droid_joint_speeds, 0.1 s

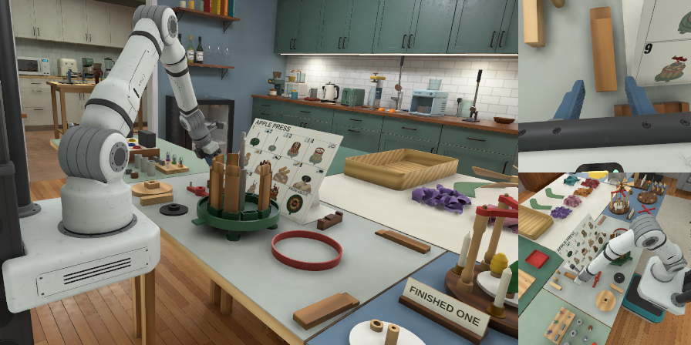R joints -38 37 106 -58 21 88, 586 322 70, 51 1 -86, 3 -100 0, 52. Torso joints 409. Base. Camera -151 -797 428, 63 73 -26, 77 -63 7

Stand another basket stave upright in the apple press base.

[0.01, 0.05, -0.01, -0.08, -0.02, 0.08, 0.53, -0.001, 0.000, 0.000, 0.00]
